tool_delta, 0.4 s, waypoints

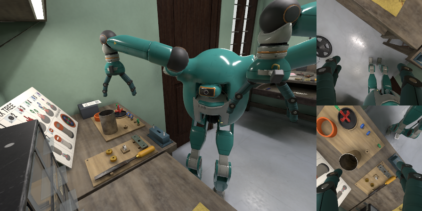R -203 198 674, 1 100 0, 100 -1 -8, 126, tips 0 -73 146, 12 71 147, -12 71 147. L 273 199 380, 0 100 0, -91 0 41, 126, tips 0 75 145, 12 -74 147, -12 -74 147. Base. Camera 415, -3 38 92, 100 8 0

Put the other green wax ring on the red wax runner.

R511516503495493500468t500515500i500480500m500480500 L500500500
